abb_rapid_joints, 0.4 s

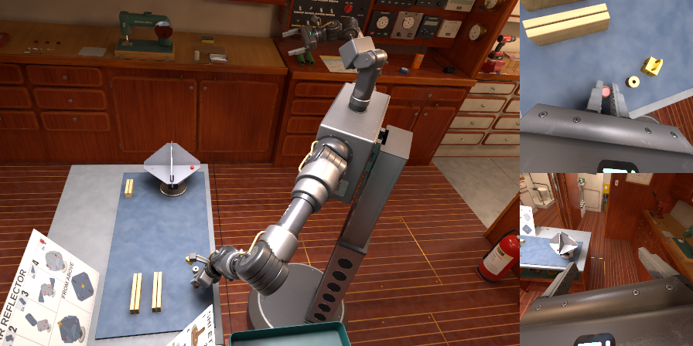R joints -3 83 54 121 -67 16 -98, 462 -450 1417, 81 48 -35, 58 -74 34, 110. L joints 23 82 -80 113 -3 -33 -87, 367 503 868, 51 3 -86, 6 -100 0, 15. Torso joints 871. Base. Camera -5 1141 2018, 23 -73 -64, -91 -40 13
T_ROB_R: MoveAbsJ [-2.5,83.0,53.9,121.0,-66.7,16.2,-98.5], vmax, fine, tool0;
T_ROB_R: g_MoveTo 110.0;
T_ROB_L: MoveAbsJ [23.2,82.1,-80.1,113.5,-2.6,-33.0,-87.3], vmax, fine, tool0;
T_ROB_L: g_MoveTo 14.6;
Set_torso [870.8];
Set_base [0.0,0.0,0.0];

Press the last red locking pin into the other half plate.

T_ROB_R: MoveAbsJ [-2.5,83.0,53.9,120.9,-66.7,16.2,-98.5], vmax, fine, tool0;
T_ROB_L: MoveAbsJ [23.5,82.8,-79.8,114.4,-3.3,-33.2,-86.8], vmax, fine, tool0;
T_ROB_L: g_MoveTo 0.4;
